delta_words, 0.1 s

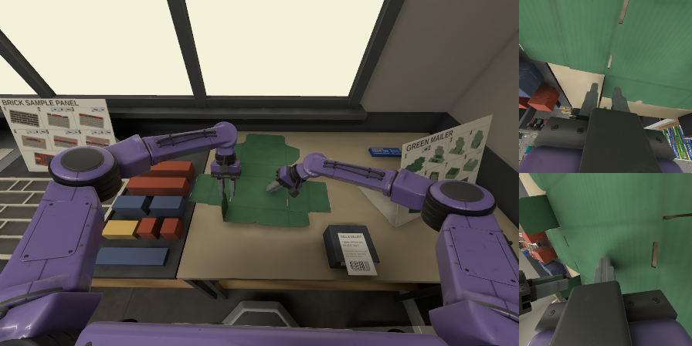R 44 609 435, -67 74 7, 73 68 -7, 0. L -117 561 379, -3 91 -41, 100 0 -8, 28. Base. Head 2 50. Camera 1425, 0 76 65, 100 0 0

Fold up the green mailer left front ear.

R left 1 down 8 near 1 tipright 1 L away 2 tipaway 0 B500500500 E500500
